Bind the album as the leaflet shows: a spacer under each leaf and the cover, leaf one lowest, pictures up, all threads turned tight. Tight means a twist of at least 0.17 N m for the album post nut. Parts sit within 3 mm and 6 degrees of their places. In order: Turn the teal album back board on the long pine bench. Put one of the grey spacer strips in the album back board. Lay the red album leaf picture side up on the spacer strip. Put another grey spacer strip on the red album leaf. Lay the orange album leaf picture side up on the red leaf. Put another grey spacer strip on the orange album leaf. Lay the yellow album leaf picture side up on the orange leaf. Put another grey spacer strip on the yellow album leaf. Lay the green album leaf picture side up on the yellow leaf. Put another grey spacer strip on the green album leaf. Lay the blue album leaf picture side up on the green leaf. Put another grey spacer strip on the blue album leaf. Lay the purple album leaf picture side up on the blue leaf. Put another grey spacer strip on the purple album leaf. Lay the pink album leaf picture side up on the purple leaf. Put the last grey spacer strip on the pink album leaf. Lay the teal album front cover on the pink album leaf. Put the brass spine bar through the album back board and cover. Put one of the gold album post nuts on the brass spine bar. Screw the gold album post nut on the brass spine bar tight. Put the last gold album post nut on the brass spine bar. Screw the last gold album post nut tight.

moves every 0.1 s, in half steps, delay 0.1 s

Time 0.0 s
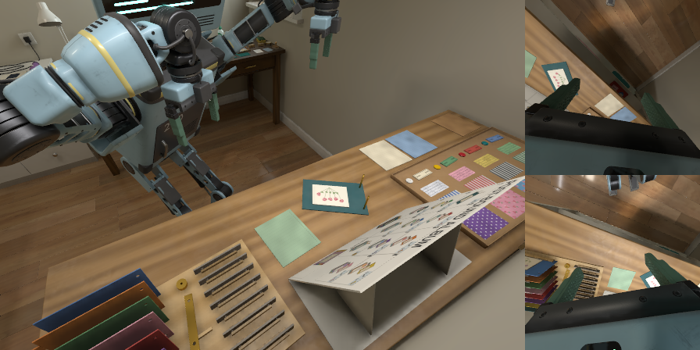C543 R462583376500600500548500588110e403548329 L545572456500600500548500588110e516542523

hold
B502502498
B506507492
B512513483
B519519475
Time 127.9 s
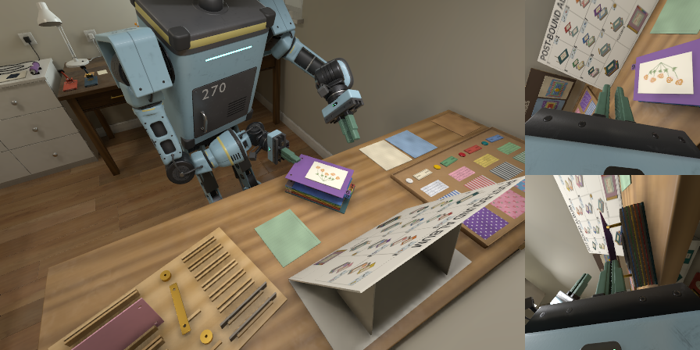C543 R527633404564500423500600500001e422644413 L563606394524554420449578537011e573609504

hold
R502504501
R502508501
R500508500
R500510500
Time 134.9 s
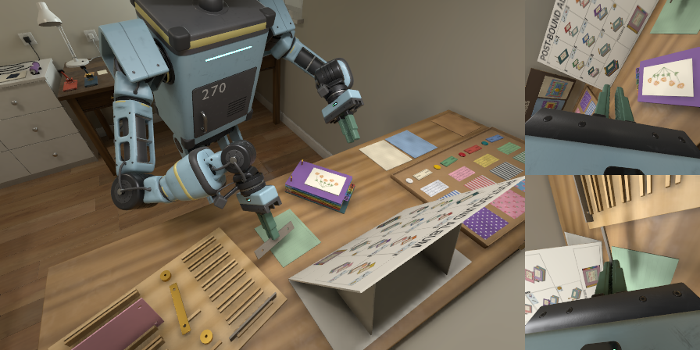C543 R507633339542573446446568550003e412623365 L563606394524554420449578537011e573609504

R539482612469488458500
R537482612471486460500
R536484615474484461500
R534488615474484463500
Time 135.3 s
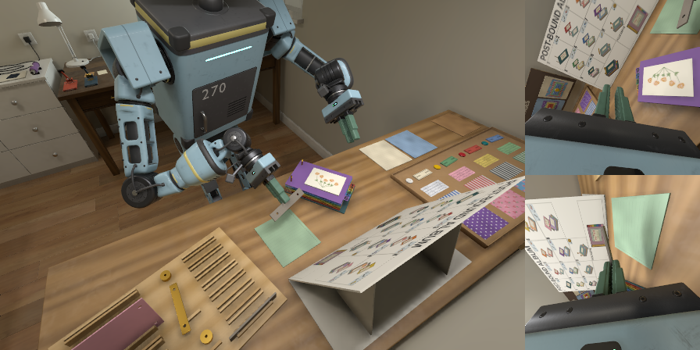C543 R516629365566543438467590528003e410633378 L563606394524554420449578537011e573609504

R530494616476484465500
R527502615477482469500
R525510607480482470500
R517520576483486475500e497512530
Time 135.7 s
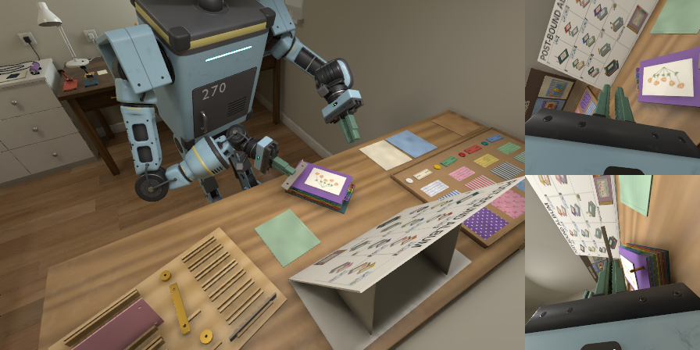C543 R522628390581514443489599508003e409640392 L563606394524554420449578537011e573609504

R509526543487490483500
R504520517492496492500
R501510504
R500504500500500500500
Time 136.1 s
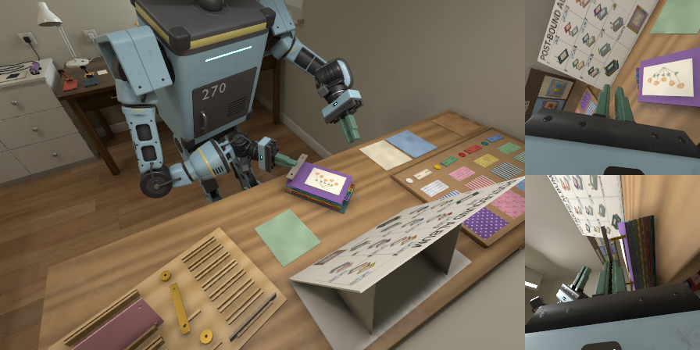C543 R524633399585500447500600500003e409640394 L563606394524554420449578537011e573609504

R500502498
hold
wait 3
R498500500
R497502503
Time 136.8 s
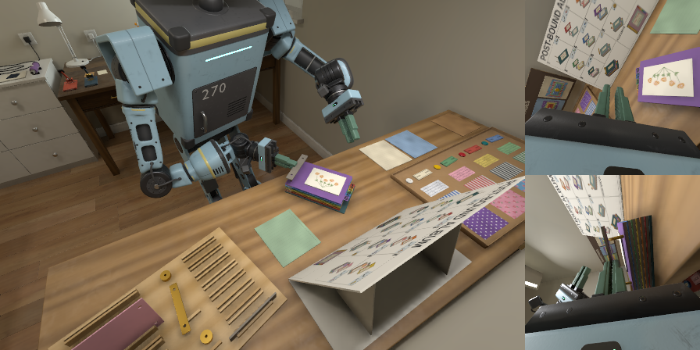C543 R524633399585500447500600500003e409640394 L563606394524554420449578537011e573609504

R499504502
R500504500
R500506500
R500508500
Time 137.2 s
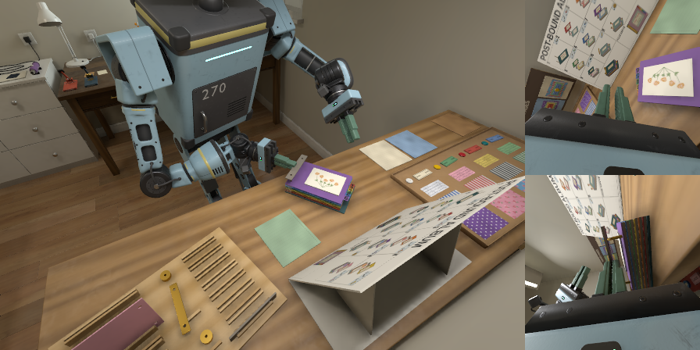C543 R524634400585500447500600500003e408640394 L563606394524554420449578537011e573609504

R500510500
R500508500
R500508500
R500508500
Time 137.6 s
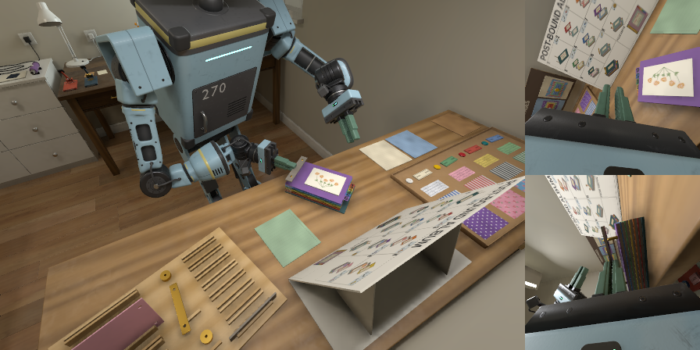C543 R524636400585500447500600500003e408640394 L563606394524554420449578537011e573609504

R500508500
R500500500
hold
hold
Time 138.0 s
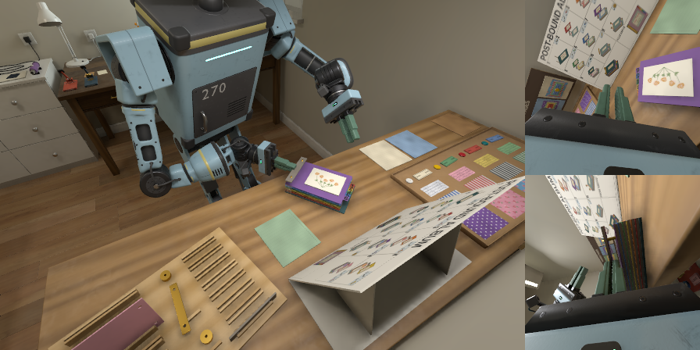C543 R524636400585500447500600500003e408640394 L563606394524554420449578537011e573609504

hold
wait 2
R500502500
R500506500500500500510
R500506500500500500506
